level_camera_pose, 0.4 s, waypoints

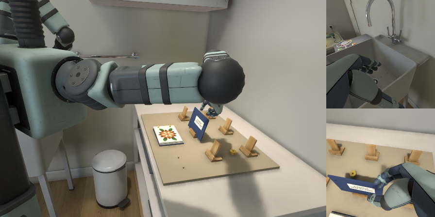R 188 307 742, -39 69 61, 88 48 1, 19, tips 13 23 104, 20 55 105, 6 55 105, -8 34 55. L -535 208 1021, -2 77 64, 100 0 3, 81, tips 13 10 103, 18 -89 104, 3 -89 105, -11 -90 102. Base. Camera 472, 2 38 92, 100 -4 0
R547577435461569561588548501019t500500500i500500500m500500500r500500500 L366552505498577564600500503081t500500500i500500500m500500500r500500500 B500500500

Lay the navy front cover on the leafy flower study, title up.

R552580437470564570595526517019r500500499
